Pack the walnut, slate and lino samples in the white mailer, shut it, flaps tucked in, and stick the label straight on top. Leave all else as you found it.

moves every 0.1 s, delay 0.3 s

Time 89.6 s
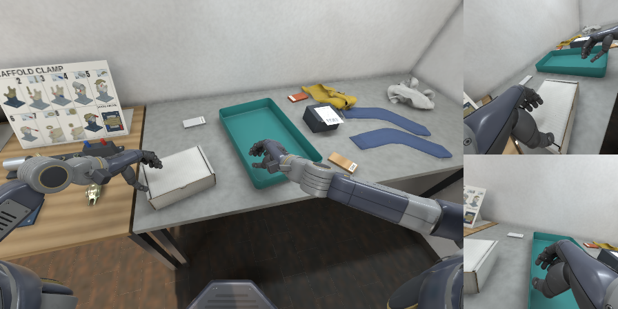C550 R523626352449581528497465594025t514526624i523567626m504566626r487566622l472567610e617584273 L442619334534594503465515407061t515492625i521416625m504416626r487419621l473417609e376580241 E500550

R554493508506504494500e509489473 L514487534504513508500t500496500i500505500m500506500r500505500l500505500
R554493508506505494500t501501500e507491475 L509492520503508505500t500495500i500505500m500506500r500505500l500505500
R554493508507505494500e505493477 L503496508t500495500i500505500m500506500r500505500l500505500
R553494509507504494500e503498479 L500499501t500495500i500505500m500506500r500505500l500505500
R553494509506504494500 Lt500495500i500505500m500506500r500505500l500505500
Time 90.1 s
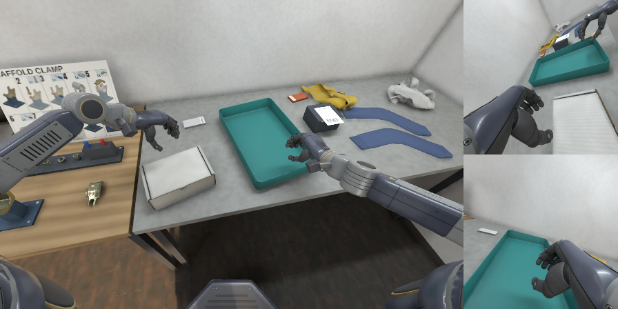C550 R554623357462583541500455589025t514527624i521567626m504567625r487567621l473569610e624576255 L450611360514599503434511425047t515486625i521424625m504425626r488427621l473424609e381571276 E500550

R553493509506504494500 Lt500494500i500505500m500506500r500505500l500505500
R554493509507504494500 Lt500494500i500505500m500506500r500505500l500505500
R554494509507505494500 Lt500494500i500505500m500506500r500505500l500505500
R554494509506505494500 Lt500494500i500505500m500506500r500505500l500505500
R553494509506504494500 Lt500494500i500505500m500506500r500505500l500505500
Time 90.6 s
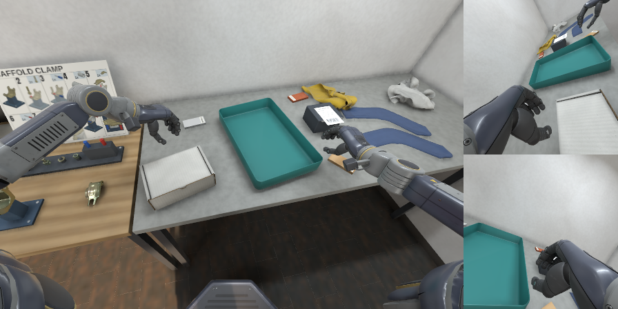C550 R585619363475581554501445583025t515527624i521567626m504567625r487567621l473569610e626574244 L451610363512599504432511427031t515479625i521432625m504434626r488435621l473432609e382570279 E500550

R553494509507504494500 Lt500494500i500505500m500506500r500505500l500505500
R553494508507505494500 Lt500494500i500506500m500506500r500505500l500505500
R552494508506504494500 Lt500494500i500506500m500506500r500505500l500505500
R547494508505503494500 Lt500494500i500506500r500505500l500505500
R528496505503502496500 Lt500494499i500506499m500502499l500504500
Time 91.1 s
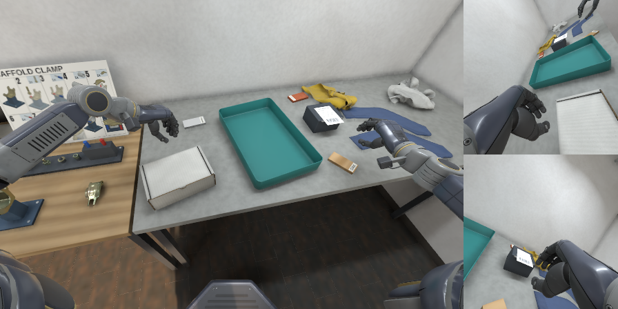C550 R616616369489575565500435576025t515527624i521567626m504567625r487567621l473569610e624579240 L451610363512599504432511427013t515470625i521440626m504444626r487443622l473440609e382570279 E500550

Lt499494499
L499499499t500498499i500501499
Lt501492497i500504498m500502499
Lt502483494i499509497m500505498
Lt503474488i499514494m501507496
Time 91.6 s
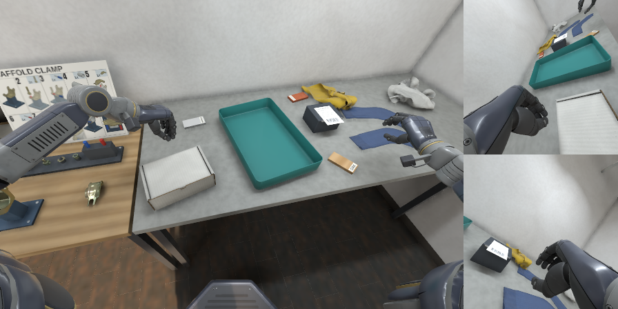C550 R635614372498571570498430571025t515527624i521567626m504567625r487567621l473569610e623583243 L451610363512599504432511427000t516461624i521448625m504450625r487449622l473447609e382570279 E500550

L499500499t502482493i499511496m501504498
L498500499t501493497i499506498m500501500
Lt500503500i498501499m499499500
Li499502499m499499500
R499499499 L499499499
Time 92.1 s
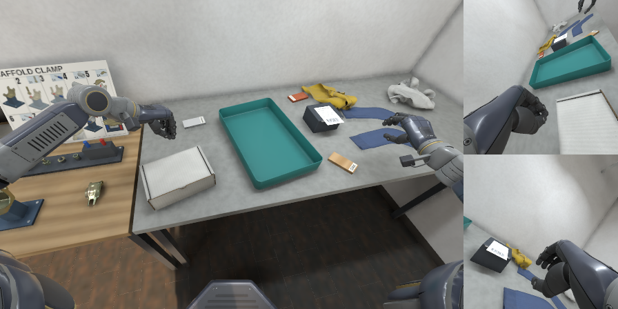C550 R635614372498571571499429571025t515527624i521567626m504567625r487567621l473569610e623583243 L451610363512599504432511427000t515455623i523449625m504452624r487449622l473447609e382570279 E500550

hold
Lm501500500 B499498505
B495494519
L500499499 B491488537
Lt500498500 B488484549
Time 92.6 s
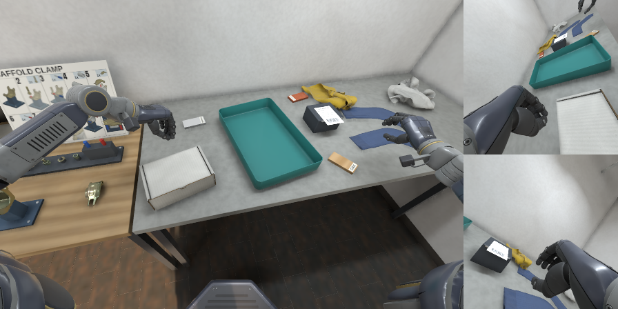C550 R635614372498571570499429571025t515527624i521567626m504567625r487567621l473569610e623583243 L450610363512599504432511427000t515459623i521448625m503450625r487449622l473447609e382570279 E500550

Li499502499 B487482553
B488484548
Lt501498500 B491489536
B496495517
hold
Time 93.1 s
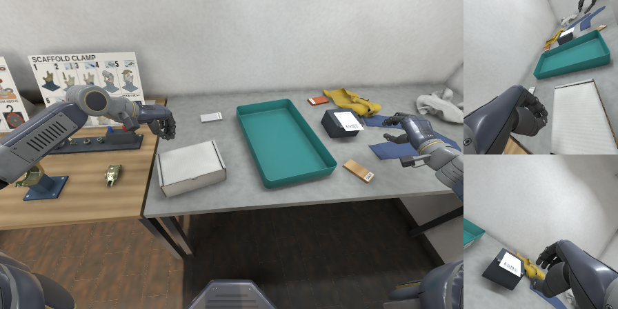C550 R635614372498571571499429571025t515527624i521567626m504567625r487567621l473569610e623583243 L450610363512599504432512427000t515459623i521448625m504450625r487449622l473447609e382570279 E500550

hold
hold
hold
hold
hold
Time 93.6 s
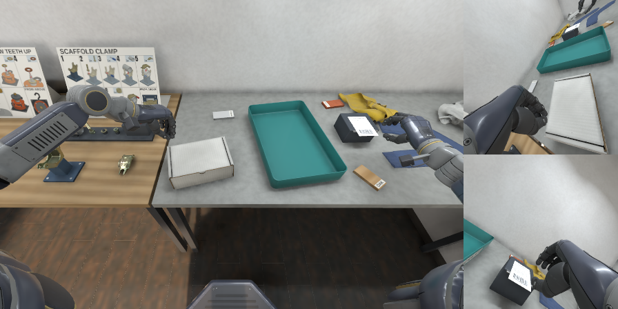C550 R635614372498571570499430571025t515527624i521567626m504567625r487567621l473569610e623583243 L450610363512599504432511427000t515459624i521448625m504450625r487449622l473447609e382570279 E500550

hold
hold
R499504501
R500511504
R500521508
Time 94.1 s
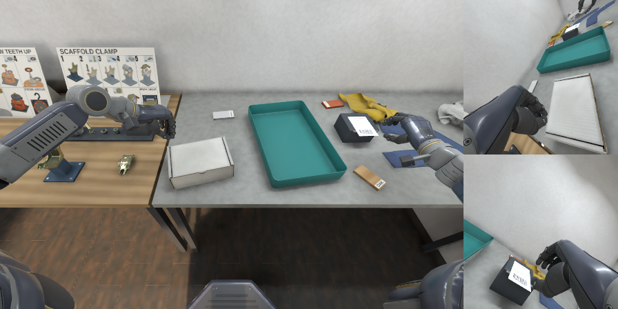C550 R635614372498571571499429571025t515527624i521567626m504567625r487567621l473569610e623583243 L450610363512599504432511427000t515459624i521448625m504450625r487449622l473447609e382570279 E500550

R500529512
R500528517
R499523520
R499515519
R499509517
